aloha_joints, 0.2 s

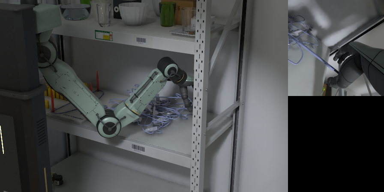R joints 52 31 107 18 -92 -32, 533 -467 164, 12 -26 -96, 95 -25 19, 60, tips 19 16 148, 31 96 150, 8 96 150, -14 48 79. Torso joints 498. Base. Camera -1274 -1101 901, 84 41 -35, 44 -90 -1
[0.915, 0.546, 1.875, 0.314, -1.606, -0.562, 0.53, 0.019, 0.016, 0.148, 0.031, 0.096, 0.150, 0.008, 0.096, 0.150, -0.014, 0.048, 0.079, 0.498, 0.000, 0.000, 0.000]

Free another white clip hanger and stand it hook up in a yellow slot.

[0.933, 0.560, 1.885, 0.347, -1.641, -0.566, 0.52, 0.020, 0.016, 0.148, 0.031, 0.097, 0.150, 0.008, 0.096, 0.150, -0.014, 0.048, 0.079, 0.498, 0.000, 0.000, 0.000]
